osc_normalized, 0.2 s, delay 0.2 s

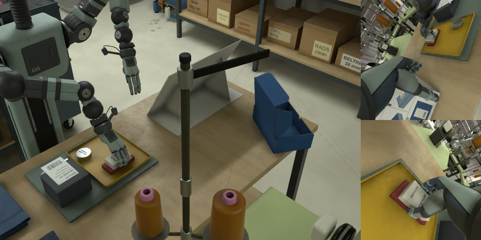R 598 -28 863, -1 1 -100, 100 -3 -1, 52, tips 12 6 104, 18 71 105, 3 71 105, -10 71 102. L 420 197 984, -1 1 -100, -88 47 1, 77, tips 12 6 105, 18 -84 105, 3 -84 105, -11 -85 102. Base. Camera 1447 -605 1808, -54 57 -61, 73 68 -1

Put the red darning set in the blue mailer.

[0.000, 0.000, 0.000, 0.000, 0.000, 0.000, -0.64, 0.000, 0.000, 0.000, 0.000, 0.000, 0.000, 0.000, 0.009, 0.000, 0.000, 0.000, 0.000, 0.000, 0.000, 0.000, 0.000, 0.000, 0.000, -0.92, 0.000, 0.000, 0.000, 0.000, 0.000, 0.000, 0.000, 0.000, 0.000, 0.000, 0.000, 0.000, 0.000, 0.000, 0.000]
